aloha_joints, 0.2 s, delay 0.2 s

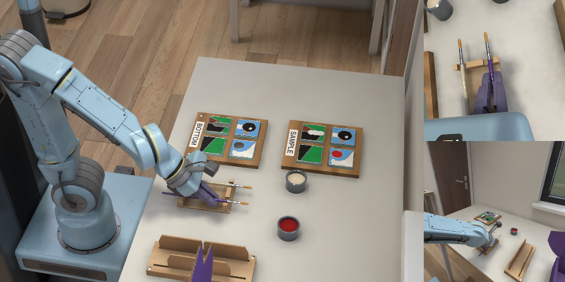R joints -9 -13 -24 136 18 20 137, 419 -84 27, 68 1 -74, 1 -100 0, 6. Torso joints 200. Camera 672 -1070 1193, -17 70 -70, 98 21 -3
[-0.155, -0.233, -0.425, 2.367, 0.319, 0.342, 2.399, 0.08, 0.200]

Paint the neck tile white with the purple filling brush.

[-0.080, -0.245, -0.350, 2.314, 0.237, 0.430, 2.450, 0.00, 0.200]
